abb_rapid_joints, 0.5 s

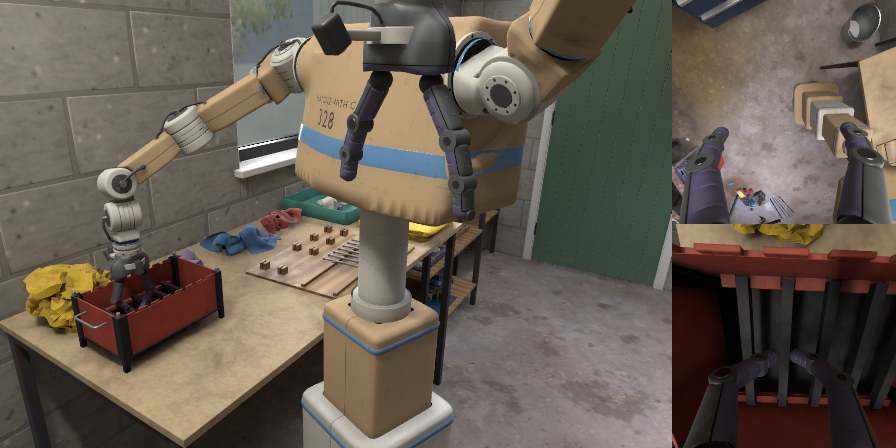R joints 52 40 -78 48 -60 -12 -108, 392 -433 85, 1 0 -100, -94 -34 -1, 12, tips 0 -14 144, 0 15 146. L joints 157 42 -135 110 -84 44 -129, 321 361 559, 0 0 -100, 0 -100 0, 126, tips 0 75 146, 0 -74 147. Torso joints 725. Base. Camera 621 668 672, -56 -76 -34, -80 59 1
T_ROB_R: MoveAbsJ [51.8,39.7,-78.2,48.1,-59.7,-12.0,-107.5], vmax, fine, tool0;
T_ROB_R: g_MoveTo 11.5;
T_ROB_R: Set_thumb [0.0,-13.6,144.5];
T_ROB_R: Set_index [0.0,14.5,146.1];
T_ROB_L: MoveAbsJ [157.4,42.2,-134.8,110.4,-83.6,44.3,-128.7], vmax, fine, tool0;
T_ROB_L: g_MoveTo 126.1;
T_ROB_L: Set_thumb [0.0,74.5,146.0];
T_ROB_L: Set_index [0.0,-74.0,146.6];
Set_torso [724.7];
Set_base [0.0,0.0,0.0];

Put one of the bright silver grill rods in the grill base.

T_ROB_R: MoveAbsJ [55.1,46.4,-75.2,61.9,-67.9,-15.3,-100.3], vmax, fine, tool0;
T_ROB_R: g_MoveTo 15.9;
T_ROB_R: Set_thumb [0.0,-16.6,145.4];
T_ROB_R: Set_index [0.0,16.7,146.1];
